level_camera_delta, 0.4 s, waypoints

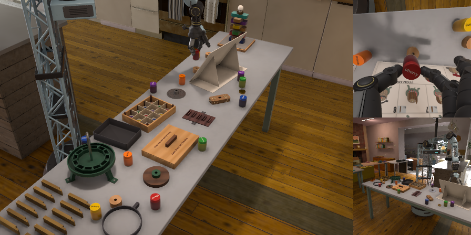R 138 1030 2148, 4 100 5, 60 -7 80, 36, tips 0 -32 175, 30 98 175, 0 27 178, -30 103 173. Base. Camera 1194, 1 59 81, 100 -1 0

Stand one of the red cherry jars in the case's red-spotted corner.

R438506395499500501485t500507498i500497502m500489497r500505497 B500500500
